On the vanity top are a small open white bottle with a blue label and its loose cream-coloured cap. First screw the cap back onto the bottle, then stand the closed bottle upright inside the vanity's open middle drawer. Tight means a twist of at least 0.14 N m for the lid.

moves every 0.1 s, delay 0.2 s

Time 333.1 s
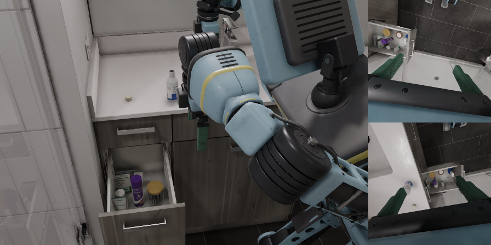C537 R519637521500600500515500401110e583601560 L507636417500600500516500401110e539597349

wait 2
R500501501
R500501503499502500500
R500502506499503501500
R500503508499504501500
R501504509498504501500e506508505
R500505510497505501500
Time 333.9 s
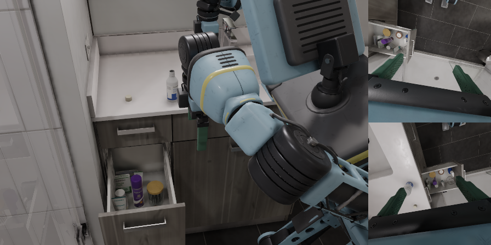C537 R519638523500600499512499401110e583603562 L507636417500600500515500401110e539597349

R500506511497506501500
R500508512497507501500
R500510513497507501500
R499511513496507501500
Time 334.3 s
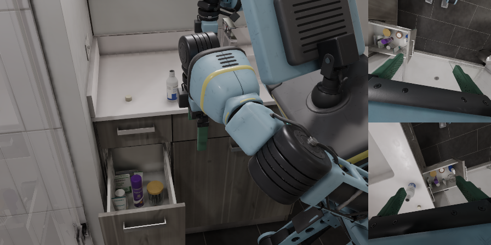C537 R519640527498600494503495400110e586609565 L507636417500600500515500401110e539597349

R498513512496507501500e504520508
R497514510496507501500e501522508
R496515508496507500500e499524508
R495516507495506500500e497524507
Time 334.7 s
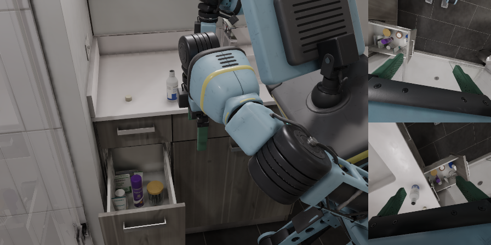C537 R518645532496599489493489401110e587617568 L507636417500600500515500401110e539597349

R493517505496506500500e495524506
R491517502496506500500e491524505
R490517499497505499500e488523504
R489516497497504499500e487521503
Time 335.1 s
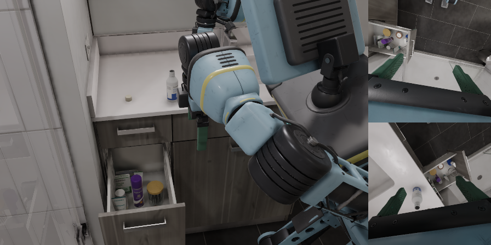C537 R516652535494598483484482403110e585628571 L507636417500600500515500401110e539597349

R487516494498503499500e484520502
R486514492499502500500e483518501
R485513490500502500500e480516500
R485510489e479512499
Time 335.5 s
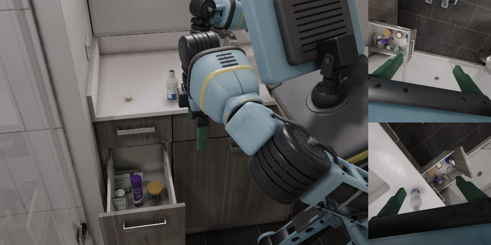C537 R511659533494598479478478405110e579636572 L507635417499600500515500401110e539597349

R484508488502501500500e478509497
R484507487503501500500e478506496
R485504487503501501500e478503495
R485502487504501501500e480500495 Le501499500
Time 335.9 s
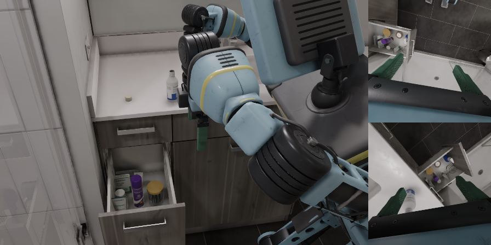C537 R504663528494598481476480405110e569641570 L507636417500600500516500401110e539597349

R486501488505500501500e480498493
R485498488506500502500e479495492
R486497489506501502500e482492494 Le501499500
R488497491506501502500e486492494
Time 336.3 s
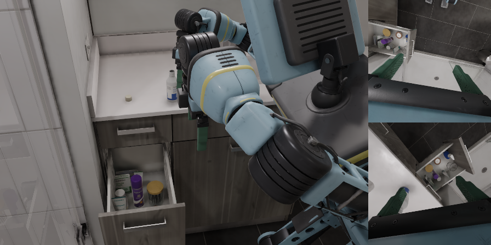C537 R498664522492599487476486404110e560640568 L507636417500600500515500401110e540596349

R490495493506501502500e488491494
R491495494505502502500e490491495
R491495496505502503500e491491495
R492495497505501502500e492490495
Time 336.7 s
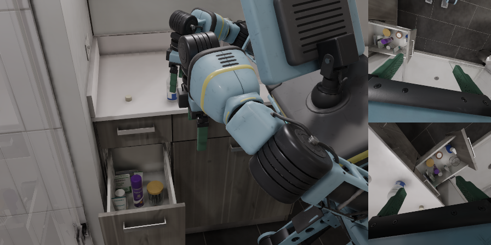C537 R493662519490599497475494403110e554636565 L507636417500600500515500401110e540596349

R494495497505501502500e494490496
R495495498504501502500
R496496498503501502500
R497497499502501501500
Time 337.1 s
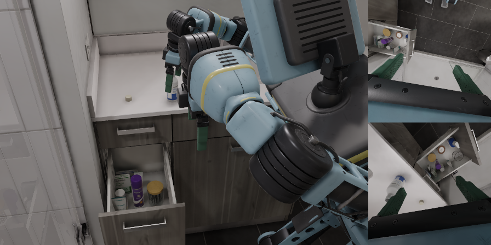C537 R490660518486599504473500404110e551632563 L507636417500600500515500401110e540596349

R498498500502500501500
R499498500
hold
hold
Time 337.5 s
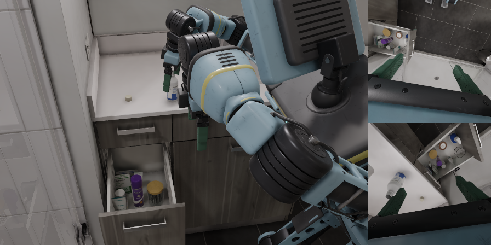C537 R488659517484598508472503404110e550631563 L507636417500600500515500401110e540596349

hold
R496503503500501499497
R491505508499502499487
R484509515499504498500
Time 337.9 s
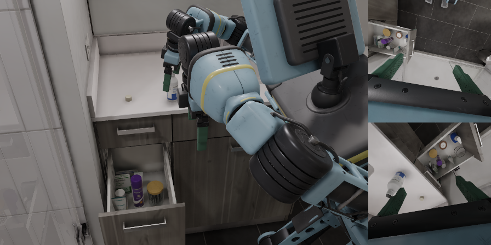C537 R488659518485599508472503404109e550631563 L507636417500600500515500401110e540596349

R477513522498506498487e497499498
R470517527498506497500
R466517530498507497487
R464519531498508496500
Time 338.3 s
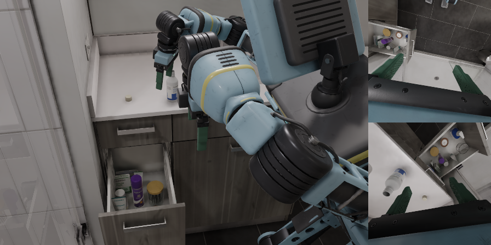C537 R478664526489599506465502406084e548632562 L507636417500600500516500401110e540597349

R464520532497508496489
R464521531497508497500
R465521530498508497500
R467523529498507497500
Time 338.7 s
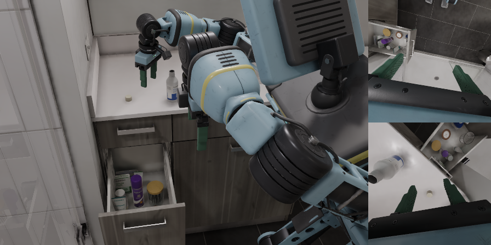C537 R463673540495600503454500411060e540632556 L507636417499600500515500401110e540596349

R469524527498507498500
R474523522499505498500
R479520518500503499500
R485515512
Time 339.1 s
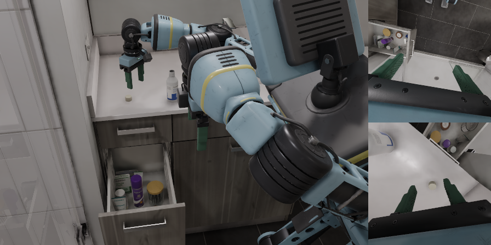C537 R450682551500600500445500416060e527634546 L507636417499600500515500401110e540596349

R491509507
R495504503
hold
hold
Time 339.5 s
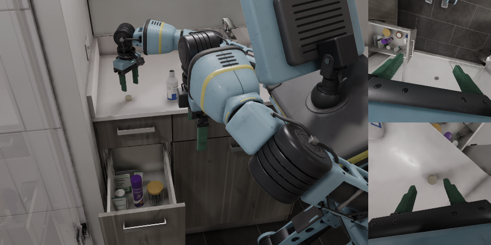C537 R446687555500600500444500417060e521636540 L507636417500600500515500401110e540596349

hold
R498505500500500500497
R496512501500500500489
R494521501
R494526501
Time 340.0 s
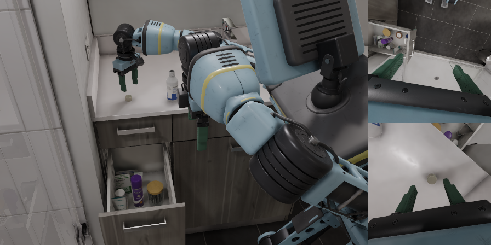C537 R445689555500600500445500417050e520638538 L507636417500600500515500401110e540596349

R496525500500499500500
R498521500
R499514500
R500509500
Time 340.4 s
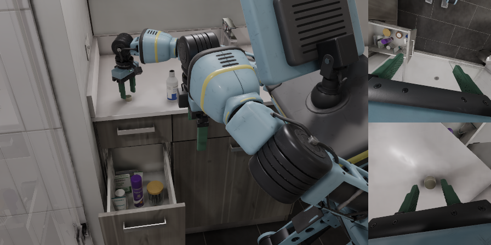C537 R443699555500600500445500416049e518643535 L507636417500600500515500401110e540596349

R500504500
hold
hold
R500500500500500500460
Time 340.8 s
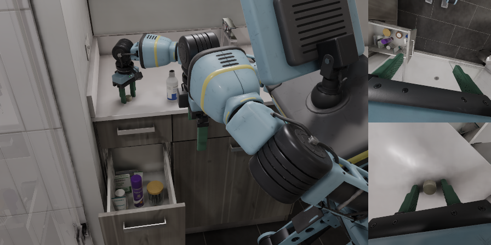C537 R443702555500600500445500416049e518644535 L507636417500600500515500401110e540596349

R500500500500500500460
R500500500500500500460
R500500500500500500471
hold
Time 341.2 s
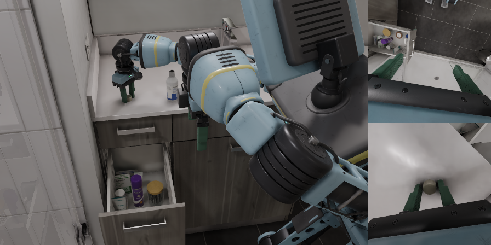C537 R443702555500600500445500416027e518644535 L507636417500600500515500401110e540596349

hold
R500493500
R501483500
R504469500501499502500
R508458500502497504500
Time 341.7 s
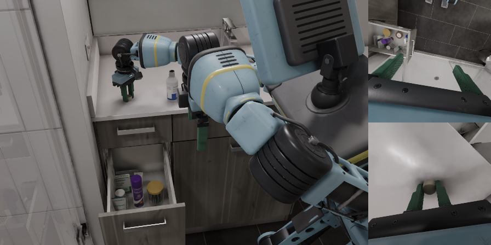C537 R443700555500600500445500416026e518642535 L507636417500600500515500401110e540597349

R514451501503496505500e528475532
R518449501503495506500e532477530
R520449500503495506500e530481526
R523451500504495505500e530486522
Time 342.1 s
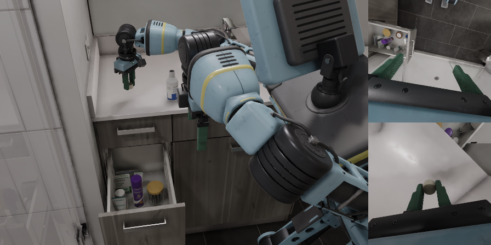C537 R447682555494600504449500414026e529632548 L507635417499600500515500401110e540596349

R528453500503495506500
R535462500503496506500
R543474500503496506500
R549483499503495506500
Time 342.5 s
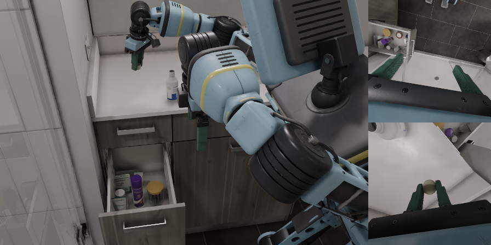C537 R458661555484598508455500410026e544629558 L507636417500600500515500401110e540596349

R551489499502495506500
R549493500502495506500
R541501500
R531509499501499501500
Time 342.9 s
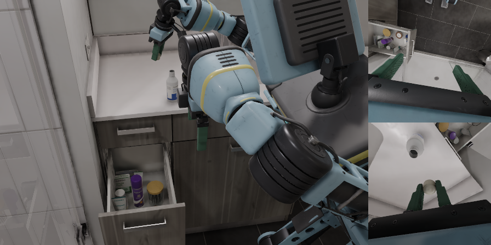C537 R479654555473596511462500408026e563637569 L507636417500600500515500401110e540596349

R517513499
R506512500
R501507500
hold
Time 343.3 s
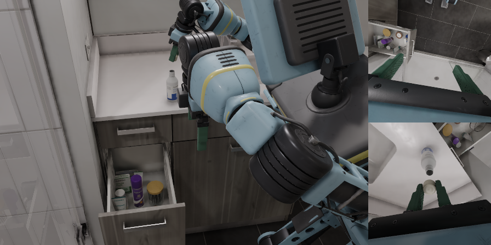C537 R490657555471595512463500407026e571642571 L507636417500600500515500401110e540596349

hold
hold
R500501500
R500503499
R500505499
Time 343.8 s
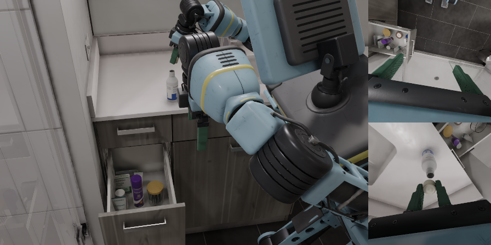C537 R490658555471595512463500407026e571642571 L507636417500600500515500401110e540596349

R499506499
R499506499499500500500
R499506499
R500506499
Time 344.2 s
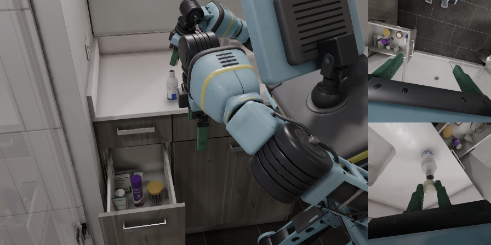C537 R490661555471595511463500407026e572643571 L507636417500600500515500401110e540596349

R500505499500499500500
R500505499
R499506500
R499506500
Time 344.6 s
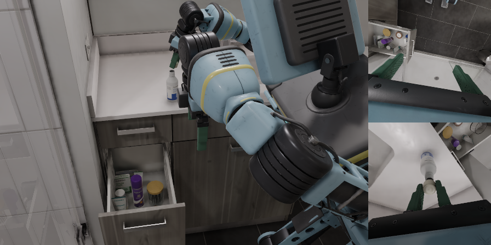C537 R490663554471595511464500407026e573643571 L507636417500600500515500401110e540596349

R500506500
R499505500
R498505501
R498505501
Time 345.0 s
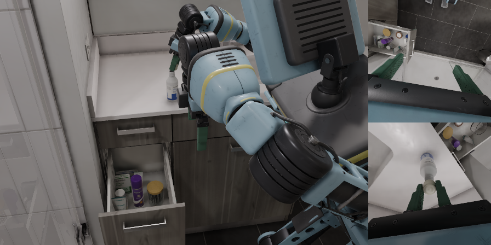C537 R490666554471595511464500407026e573644571 L507636417500600500515500401110e540596349

R498505501
R497504501
R496504501
R496503501500500499500
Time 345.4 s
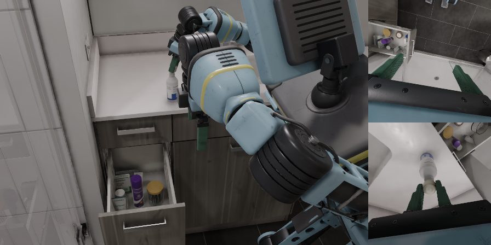C537 R489668555471595511464500407026e573644571 L507636417500600500515500401110e540596349

R497503501499500498500
R498503501498500495500
R499503501496500491500
R499502500495500488500
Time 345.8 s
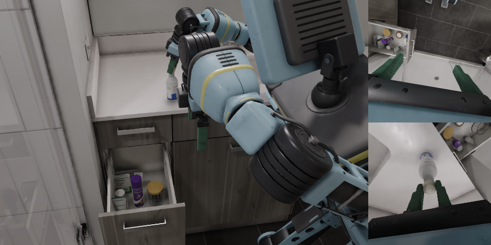C537 R487669555475596509464500407026e571643571 L507636417500600500515500401110e540596349

R500503500495500487500
R501503500496500487500
R501503500497500489500
R501502499497500492500
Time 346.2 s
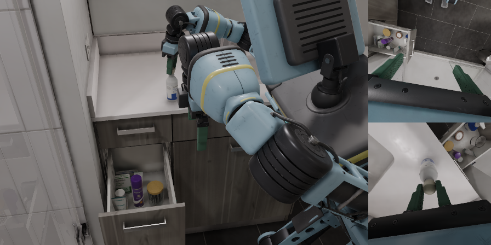C537 R487670555493600502464500407026e564639569 L507636417500600500515500401110e540596349

hold
R500500500
hold
hold
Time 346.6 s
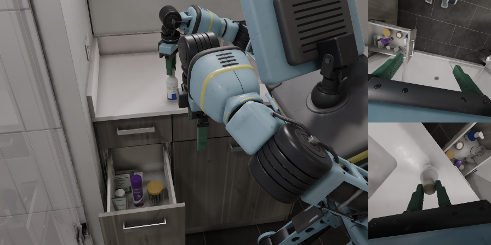C537 R488671555500600500464500407026e561638568 L507636417500600500515500401110e540596349

R500501500
R500504500
R500506500500505500500
R500505500500518500500
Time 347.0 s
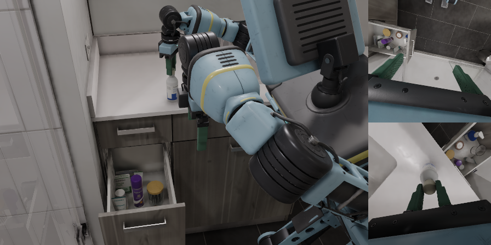C537 R488671555500600500464500407026e561639568 L507636417500600500515500401110e540596349

R500505501500530500500
R500504501499536500500
R500504501499539500500
R500503500499541499500
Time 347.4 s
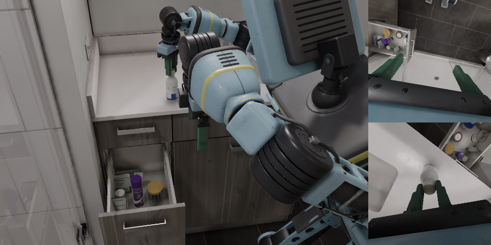C537 R488672555500600500433500426026e561639568 L507636417500600500515500401110e540596349

R500503500500541499500
R500503500500541500500
R500503500499541500500
R500503501499541500500
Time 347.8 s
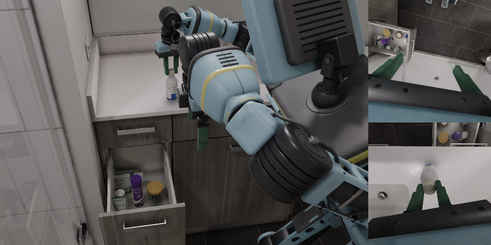C537 R488672555500600500403500477026e561639568 L507636417500600500515500401110e540596349

R499503500499541500500
R500503500499541500500
R500503500500541500500
R500503500499541500500
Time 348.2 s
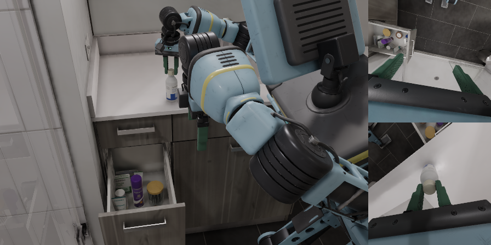C537 R488672555500600500407500536026e561639568 L507636417500600500515500401110e540596349

R500504500499541500500
R500504500499541500500
R499504500499541500500
R499503501499541500500
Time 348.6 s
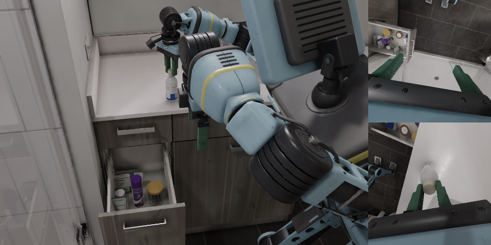C537 R488672555500600500443500582026e561640568 L507635417499600500515500401110e540596349

R500503500499541500500
R500503500499541500500
R500503500499541500500
R500504500499540500500
